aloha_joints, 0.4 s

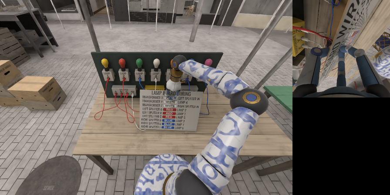R joints 49 57 85 90 125 -86 46, 542 -13 235, -2 2 -100, -99 15 2, 1, tips 0 -15 145, 6 2 145, -3 3 146. Torso joints 568. Base. Head 0 46. Camera 20 151 774, 70 0 -72, 0 -100 0
[0.864, 0.989, 1.481, 1.571, 2.181, -1.499, 0.803, 0.01, 0.000, -0.015, 0.145, 0.006, 0.002, 0.145, -0.003, 0.003, 0.146, 0.568, 0.000, 0.000, 0.000, -0.001, 0.801]

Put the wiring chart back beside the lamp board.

[0.822, 1.002, 1.455, 1.504, 2.159, -1.493, 0.787, 0.22, 0.000, 0.009, 0.130, -0.026, -0.015, 0.116, 0.027, -0.016, 0.115, 0.568, 0.000, 0.000, 0.000, -0.003, 0.800]
